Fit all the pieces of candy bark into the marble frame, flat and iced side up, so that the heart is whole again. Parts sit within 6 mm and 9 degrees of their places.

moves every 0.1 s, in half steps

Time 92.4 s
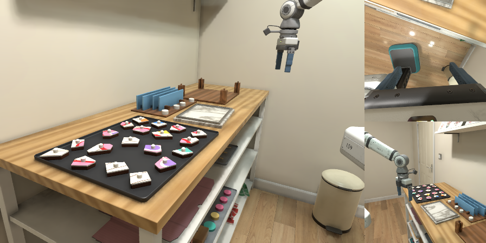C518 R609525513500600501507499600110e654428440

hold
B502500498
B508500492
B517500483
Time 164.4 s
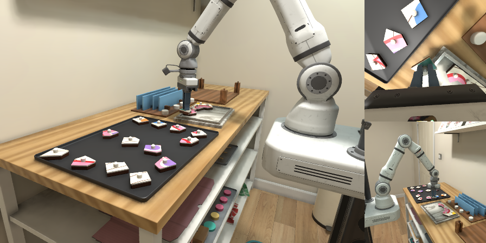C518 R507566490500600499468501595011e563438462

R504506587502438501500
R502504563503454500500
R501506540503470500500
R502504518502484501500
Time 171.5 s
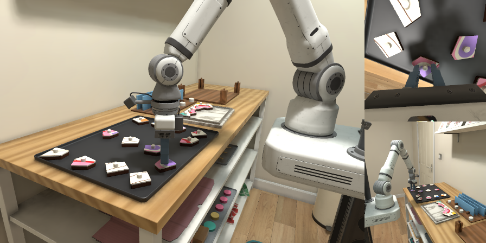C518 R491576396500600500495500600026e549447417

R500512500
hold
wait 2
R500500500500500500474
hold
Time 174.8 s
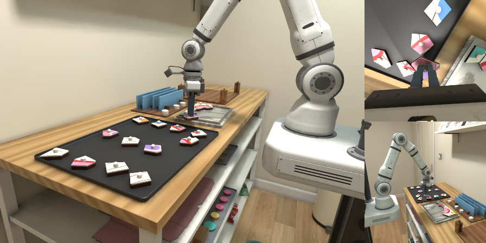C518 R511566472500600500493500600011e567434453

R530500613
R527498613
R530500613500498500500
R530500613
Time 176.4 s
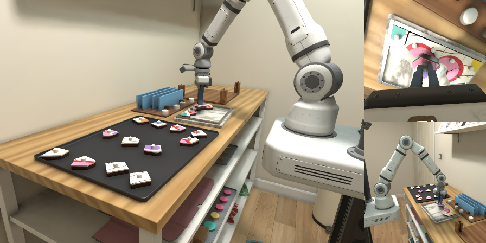C518 R524567521500600500492500600011e569440476

R501494498
R501488498
R501480498
R500478500
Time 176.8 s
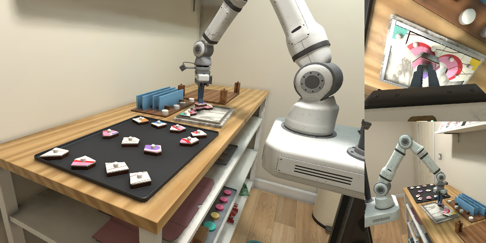C518 R524565521500600500492500600011e570439475

R502484501
R506496499
R512512497
R518522496
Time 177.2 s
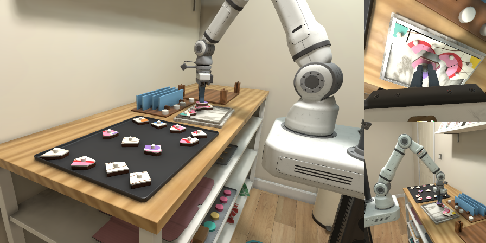C518 R526565520500600500492500600011e571439475

R518528496
R516526494
R510522497
R506516499
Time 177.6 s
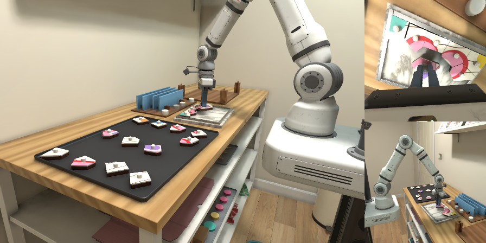C518 R528570520500600500492500600011e570440476

R502516501
R500516500
R500516500
R500514500
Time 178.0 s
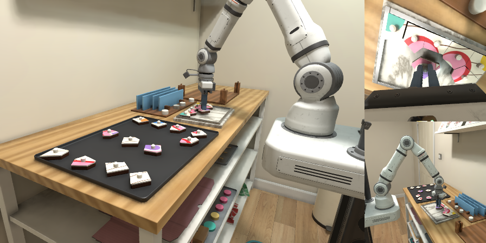C518 R528573520500600500492500600011e569441478

R500510500
R500506500
hold
hold
hold
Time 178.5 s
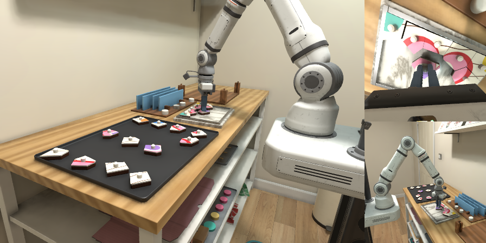C518 R528574520500600500492500600011e568442479

R501498498500498500515
hold
R500498500
hold
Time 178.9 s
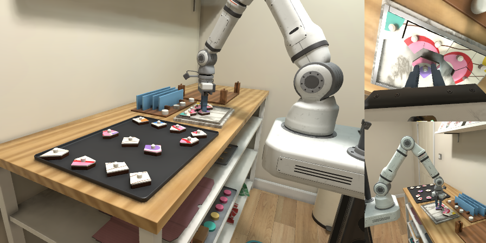C518 R528574520500600500491500600026e568442479

hold
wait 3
R500492500
R500484500
R500476500502502501500
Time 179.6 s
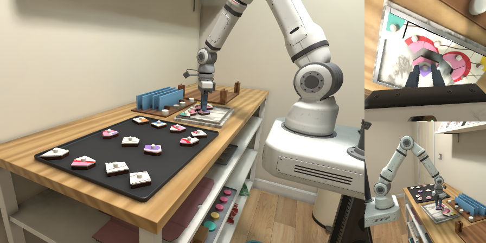C518 R528572520500600500491500600026e569441478

R501472498
R501472498500506500500
R500474500500512500500
R500484500500518500500
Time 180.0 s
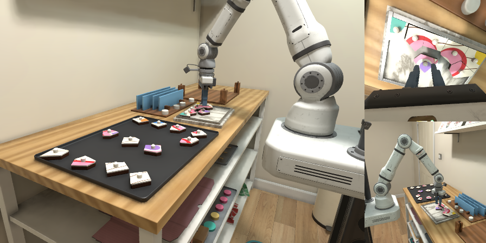C518 R528567520499600501497499600026e571439475

R500494500500520500500
R500500500500520500500
R500500500500518500500
R500498500500512500500
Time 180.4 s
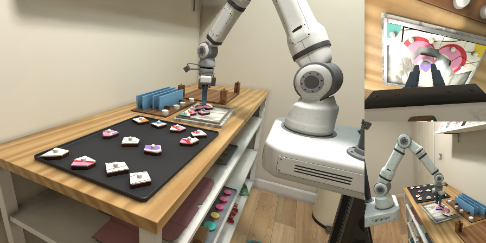C518 R528567520499600501511499599026e572438475

R501498498500506500500
R500500500
hold
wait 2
R502506501
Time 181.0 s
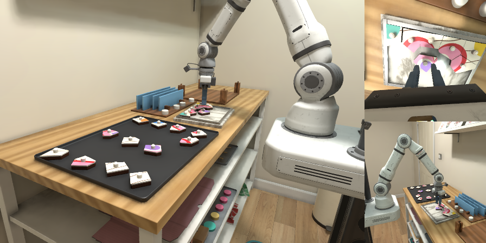C518 R528567520499600501512499599026e572438475

R502514501
R502522501
R500528500
R500528500
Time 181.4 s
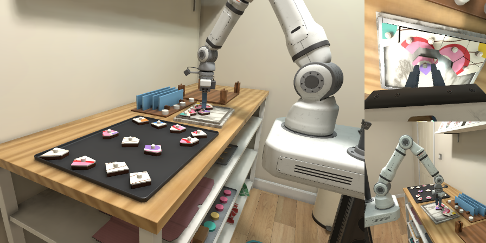C518 R528571520500600501512500599026e570440477

R500526500
R500518500
R501510498
R500504500
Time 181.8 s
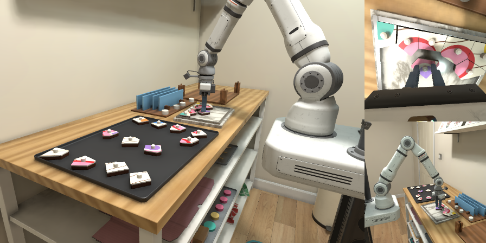C518 R528575520500600501512500599026e568442479

hold
hold
hold
R500498500500500500474
hold
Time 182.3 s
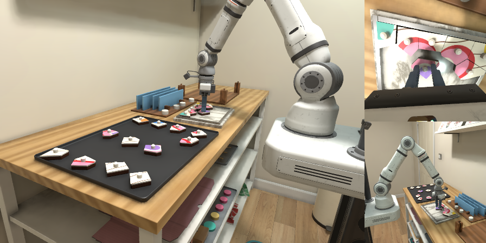C518 R528575520500600501512499599023e568442479

hold
hold
hold
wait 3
R500494500
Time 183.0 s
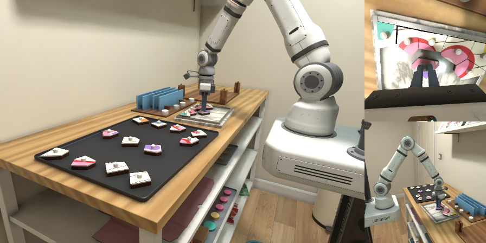C518 R528575520500600501512499599011e568442479

R500486500
R500476500
R500470500
R494470501
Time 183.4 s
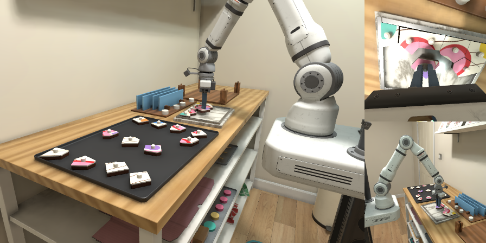C518 R528572520499600501512499599011e570440477

R488474503
R483486503
R480494503
R485498504
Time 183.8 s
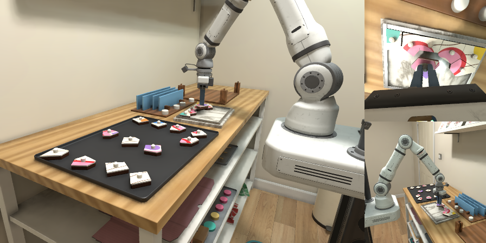C518 R525567520500600501512499599011e570440476

R490500503
hold
hold
R500498500
hold
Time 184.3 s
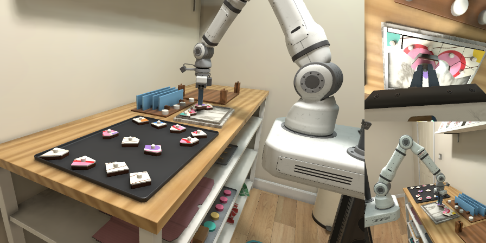C518 R524567521500600501512499599011e569440476

hold
R500504500
R500508500
R500512500
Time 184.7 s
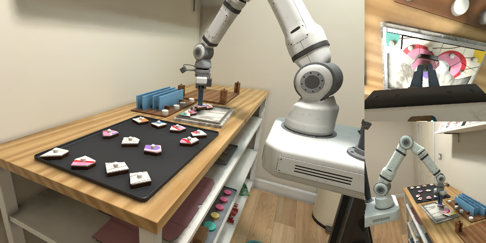C518 R524568521500600501512499599011e569440476

R500514500
R503516500
R503518500
R500518500
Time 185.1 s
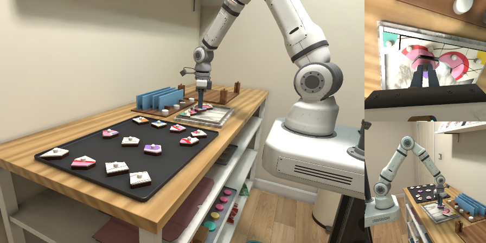C518 R524572521500600501512500599011e567442478

R498516499
R496512502
R496510502
R495506504
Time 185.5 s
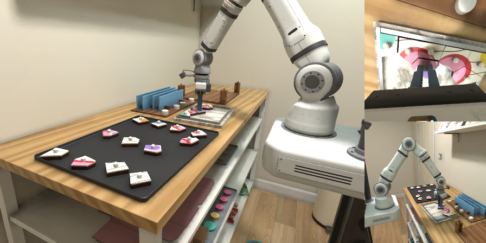C518 R524574521500600500512500599011e566443479

R496504502
hold
hold
R500500500500500500515
R500498500
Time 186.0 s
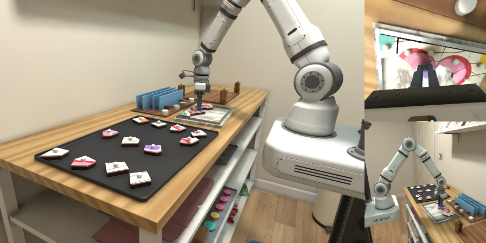C518 R523575521500600501512499599011e565444480

hold
hold
hold
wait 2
R500492500
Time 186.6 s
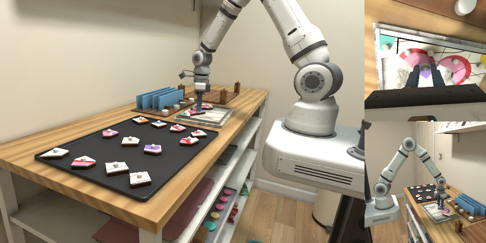C518 R523575521500600501512500599026e565444480

R500484500
R500474497
R497470493500502500500
R492470480500506500500
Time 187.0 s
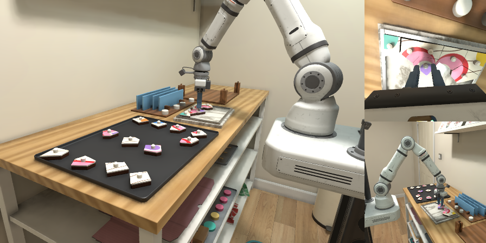C518 R523570521500600501512499599026e567442477

R486474465500510500500
R477484439500518500500
R467492419500524500500
R460498402498530499500
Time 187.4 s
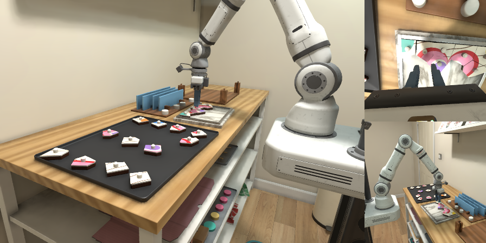C518 R519567510499600501524499597026e567439470

R455498394498532499500
R456500390500534500500
R456500390499534502500
R456500390499532502500
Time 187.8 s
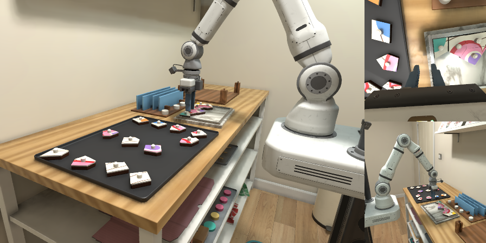C518 R510566488500600501546499589026e564437460

R453500390497532500500
R453500390497534500500
R453500390499534502500
R453500390500534500500
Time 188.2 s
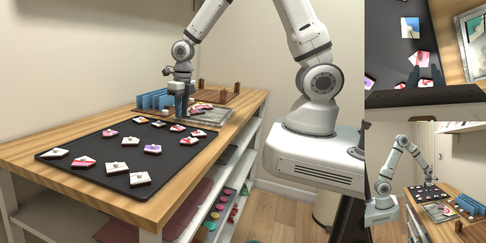C518 R501566466500600501565500576026e560437450

R453500390500534500500
R453500390497534500500
R453500390497532500500
R455500391499532502500
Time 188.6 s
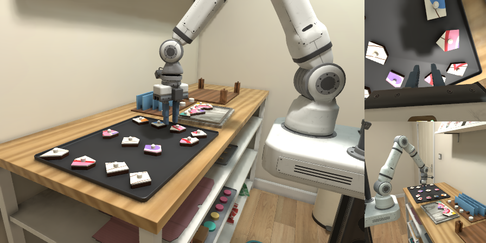C518 R493566446500600500579500561026e555439441

R454502393499532502500
R460504402499530502500
R465508416498526499500
R473510439498520499500
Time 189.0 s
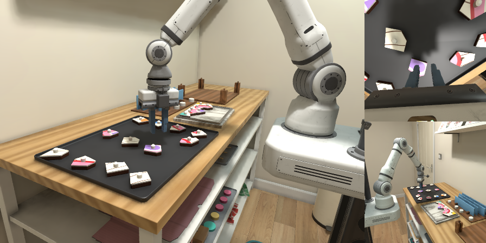C518 R484567425499600501590500543026e550443431

R481510462499512502500
R491506481499506502500
R497504493
hold
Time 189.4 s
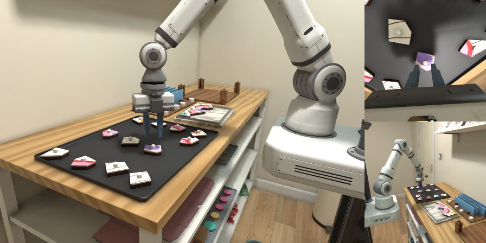C518 R481569418500600500594500535026e547445429

hold
hold
hold
R502506501
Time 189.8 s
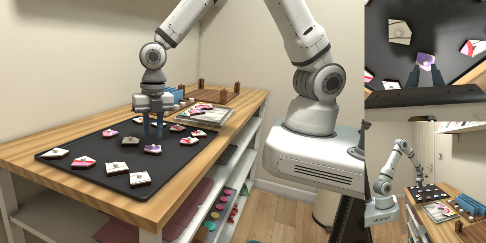C518 R481569418500600500594500535026e547445429

R502514501
R500524500
R500528500
R500528500
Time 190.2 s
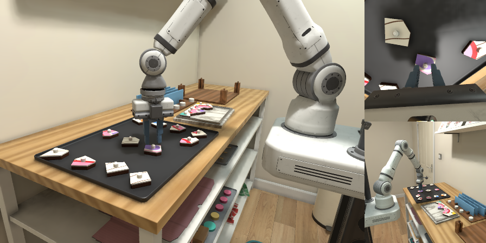C518 R481574418500600500594500535026e545447428

R500524500
R500518500
R500512500
hold
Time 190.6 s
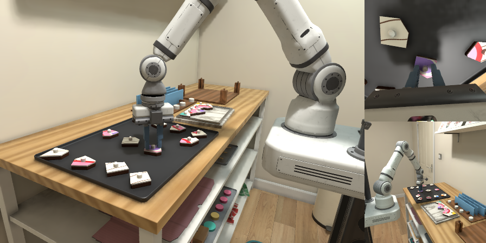C518 R481577418500600500593500535026e543449428

hold
hold
R500498500500500500474
hold
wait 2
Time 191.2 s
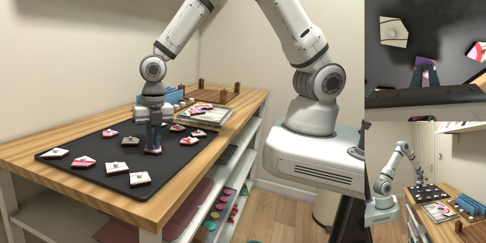C518 R481577418500600500593500535013e543449428

hold
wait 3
R501492498
R501482498
R500468500
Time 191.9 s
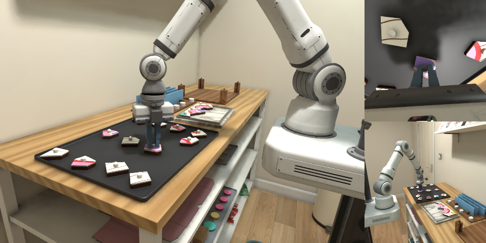C518 R481576418500600500593500535011e544448428

R500460503500498500500
R505456513500492500500
R513460527500486500500
R525470547500474500500
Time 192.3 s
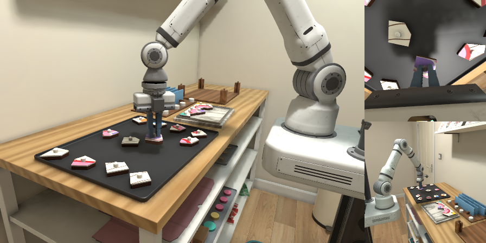C518 R482569420499600500592501539011e549444430

R534484569500460500500
R542494589500448500500
R548496601500442500500
R552498606501438498500
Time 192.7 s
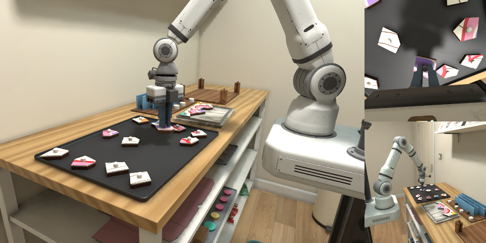C518 R489566435499600499577501564011e555439438

R552500609501436498500
R552500609501436498500
R552500609500436500500
R552498609502436501500
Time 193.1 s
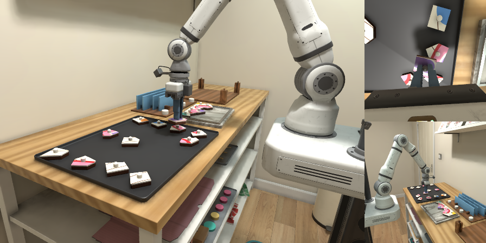C518 R500565459500600499537501593011e561437448

R552500609503436500500
R552500609503436500500
R551500611501436498500
R551498611500436500500
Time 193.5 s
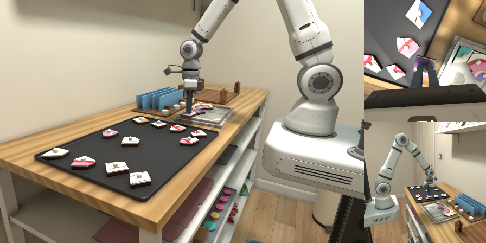C518 R511565481500600500494500600011e566436457

R551500611503436500500
R549500609503436500500
R549500609503436500500
R549500609500438500500
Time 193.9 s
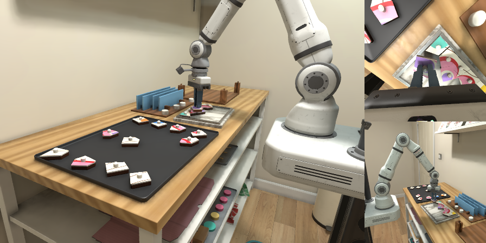C518 R521565503500600500451500587011e570436467

R551502608500438500500
R545502599502444501500
R540504585503450500500
R527506561503464500500
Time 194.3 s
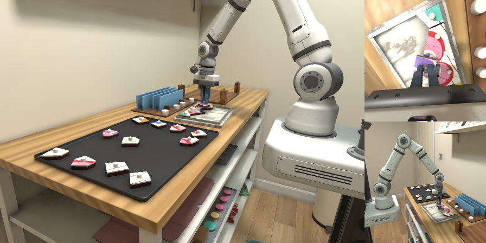C518 R530566523500600500421500562011e573439476

R518506540503476500500
R509506519500488500500
hold
R500502503500500500500
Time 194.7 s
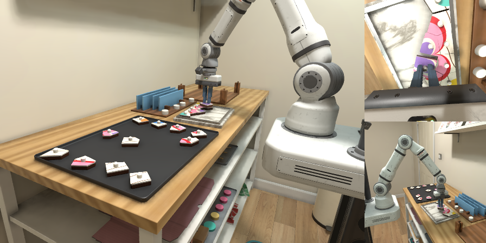C518 R533567529500600500415500552011e573440480

hold
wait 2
R498502499
R498506499
R500512500
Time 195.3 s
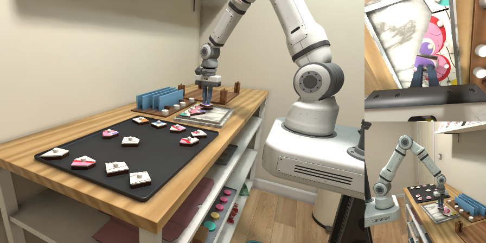C518 R532568529500600501415500553011e573440480

R500514500
R500518500
R501518498
R500518500
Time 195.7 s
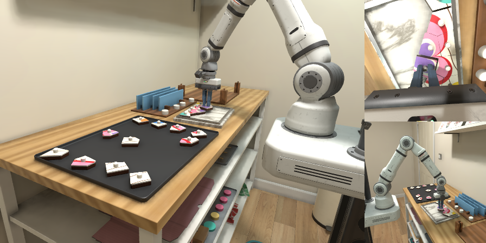C518 R532571529500600501415500553011e571442482

R500516500
R496512502
R495510504
R495506504
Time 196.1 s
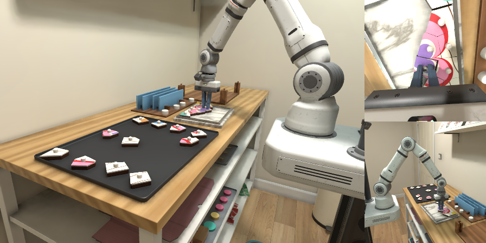C518 R532574529500600501415500553011e570444483

R497504500
hold
hold
hold
R500500500500500500515
